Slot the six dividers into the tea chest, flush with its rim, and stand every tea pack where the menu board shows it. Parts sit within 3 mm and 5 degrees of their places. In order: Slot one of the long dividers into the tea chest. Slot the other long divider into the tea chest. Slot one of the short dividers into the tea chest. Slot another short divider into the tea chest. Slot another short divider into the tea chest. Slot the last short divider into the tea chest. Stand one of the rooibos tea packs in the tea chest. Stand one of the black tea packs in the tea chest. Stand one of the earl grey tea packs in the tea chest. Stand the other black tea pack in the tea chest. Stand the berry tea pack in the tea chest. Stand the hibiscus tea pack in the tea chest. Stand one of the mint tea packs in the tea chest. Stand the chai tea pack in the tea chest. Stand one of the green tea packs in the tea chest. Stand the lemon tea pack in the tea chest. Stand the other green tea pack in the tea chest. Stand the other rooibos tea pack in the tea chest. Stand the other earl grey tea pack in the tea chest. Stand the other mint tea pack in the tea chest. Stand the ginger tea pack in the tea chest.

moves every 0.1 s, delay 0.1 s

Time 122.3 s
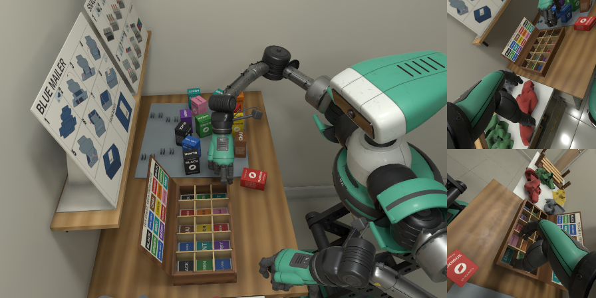C543 R501714458501599516497516401061t515509625i524585626m506585625r490540566l478539560e546670544 L534688353499600500585501448081t515502624i523408626m506404625r490460566l478461560e622675308

R475507547498505500500 L483482549t500495500i500502500m500505500
R471507552497507500500 L479486555t500494500i500502500r500500499
R470506553497509500500e517505513 L477490557499502501500t500483500i500508500m500508500r500500497l501500498e429497508
R471505553496510501500e516503511 L477494556497505503500t500496500i500501500m500502500r501500500l501500500e433494515
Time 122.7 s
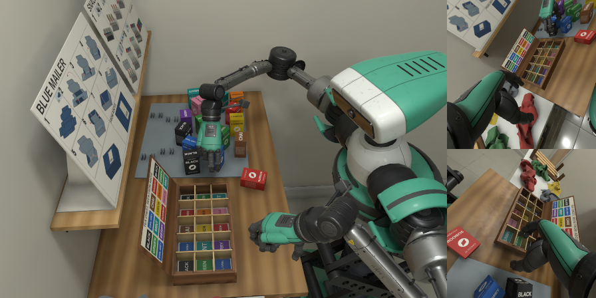C543 R490717479502599512489512401064t515507625i524586626m506587625r490540566l478539560e553673551 L526681374499600500585501447067t515494624i523413626m506411625r490460566l478461560e594675309

R471505554496511502500e513504509 L478498557495510505500t500504500i500498500r500500501e437494521
R472505554496511501500 L480502558494513507500e443494525
R472504554496511501500 L483507559493515510500e451495527
R471505554497510501500 L486512559493517511500e457496529
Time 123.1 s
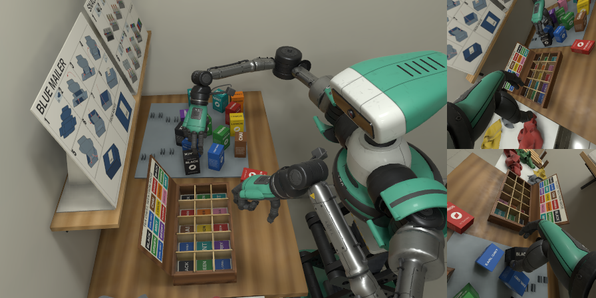C543 R477719501503600505473505404064t515507625i524586626m506587625r490540566l478539560e557675553 L517681398490599493576503435067t515494625i523413626m506412625r490460566l479461560e569672319

R472505553498508502500 L491517558493519512500
R473506551498506502500 L496523556493520513500
R475507547 L502527555494521515500
R478508540500501500500 L506530553495521515500
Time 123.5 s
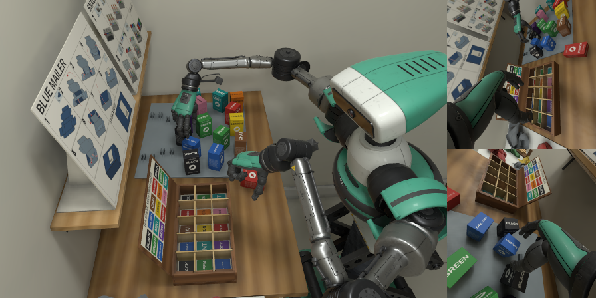C543 R466722524501600500463501407064t515507625i524586626m506587625r490540566l478539560e553676551 L513689423470595487555506417067t515494624i523412626m506412625r490460566l479461560e554673332

R485509528 L511533550496521516500e481513522
R492509516 L514536548497522516500e484515521
R497505506 L517537546499522516500e487519519
R499501501 L519538545500521516500
